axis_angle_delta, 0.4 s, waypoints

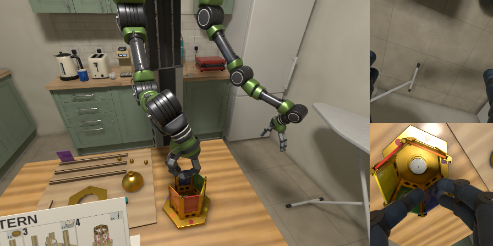R 704 -256 1039, -7 -5 -100, -74 -66 9, 16, tips 0 -17 145, 12 16 146, -12 16 147. L 568 400 839, 0 0 -100, -100 0 0, 126, tips 0 75 145, 12 -74 147, -12 -74 147. Base. Camera 1056 -428 1484, -75 38 -54, 45 89 1

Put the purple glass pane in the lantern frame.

right position: -13.9 -12.9 0.2; rotation: -0.01 0.01 -1.00 14.3; gripper: 1.6; thumb: 0.0 0.1 0.0; index: 0.0 0.0 0.0; middle: 0.0 0.0 0.1
left position: 0.0 0.0 0.0; rotation: 0.89 -0.45 -0.02 0.1
base: 0.0 0.0 0.0
